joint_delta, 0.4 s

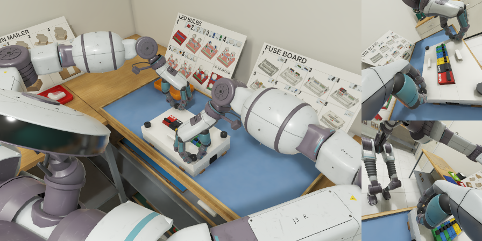R joints 134 52 -94 118 126 -70 -61, 556 -90 95, 0 -1 -100, -52 85 -1, 15, tips 21 41 153, 34 75 154, 9 76 154. L joints 137 43 -100 93 119 -57 -42, 780 92 96, 2 2 -100, -12 99 2, 15, tips 21 -40 153, 33 -76 154, 9 -75 154. Torso joints 276. Camera -44 -398 824, 66 38 -65, 46 -89 -6

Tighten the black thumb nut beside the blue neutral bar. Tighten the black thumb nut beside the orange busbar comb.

R572580432614302696938485t502516495i498491497m499494497 L455394559328614198057485t501484495i499508498m500506498 T497
